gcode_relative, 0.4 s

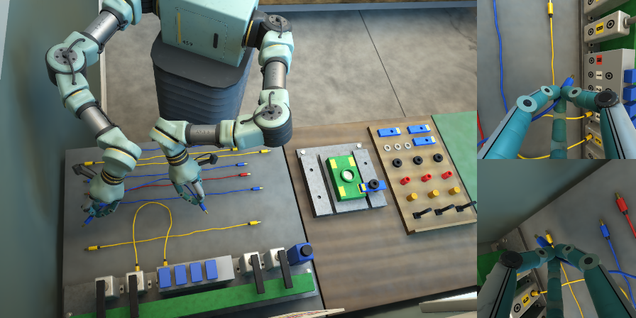R 686 -101 127, 47 -26 -85, -71 46 -53, 1, tips 0 -10 145, 8 0 149, -8 0 149. L 556 157 131, 33 50 -80, 40 69 60, 4, tips 0 15 144, 6 1 149, -9 1 149. Base. Camera 882 246 1134, -44 -1 -90, -29 95 13

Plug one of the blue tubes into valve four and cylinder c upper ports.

T1 G91 G1 X30.7 Y13.3 Z-8.7 A-0.8 B-3.1 C16.4 S0.3
T2 G91 G1 X56.3 Y-24.1 Z-9.3 A4.0 B-3.3 C-9.8 S4.0
